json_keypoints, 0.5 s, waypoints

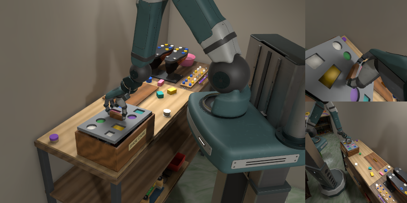R 354 -285 160, -7 -2 -100, 76 -65 -4, 35, tips 16 14 124, 15 83 125, 7 45 62. Base. Camera 419 673 774, -18 -85 -50, -98 19 4
{"arm": {"points": [362.4, -282.4, 279.4, 332.8, -266.6, 160.9, 374.5, -302.5, 158.5], "thumb": [15.8, 13.8, 124.4], "index": [15.4, 82.7, 125.3], "middle": [6.6, 45.3, 62.5]}, "base": [0.0, 0.0, 0.000]}

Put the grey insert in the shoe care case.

{"arm": {"points": [361.7, -283.8, 268.1, 337.7, -272.6, 149.3, 368.1, -299.3, 147.5], "thumb": [17.2, 37.7, 119.6], "index": [17.2, 59.4, 121.4], "middle": [6.6, 45.4, 62.5]}}
